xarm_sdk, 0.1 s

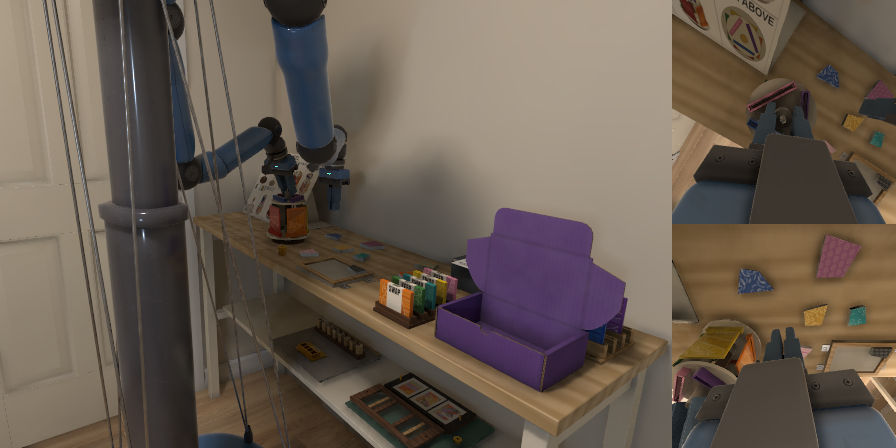R 562 49 973, 0 0 -100, -10 -99 0, 7. L 514 203 1014, 43 5 -90, 10 -100 -1, 25. Base. Camera -573 -799 1253, 78 58 -23, 60 -80 2
right.set_servo_cartesian([562.4, 49.2, 972.6, -180.0, -0.1, -5.9])
right.set_gripper_position(67)
left.set_servo_cartesian([514.5, 202.9, 1013.7, -179.6, -25.8, 5.4])
left.set_gripper_position(224)
base.move(0.0, 0.0, 0.0)

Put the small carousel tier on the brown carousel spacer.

right.set_servo_cartesian([562.6, 49.3, 972.6, -180.0, 0.0, -5.8])
right.set_gripper_position(384)
left.set_servo_cartesian([514.7, 202.9, 1013.4, -179.6, -25.8, 5.4])
left.set_gripper_position(323)
base.move(0.0, -0.1, 0.0)
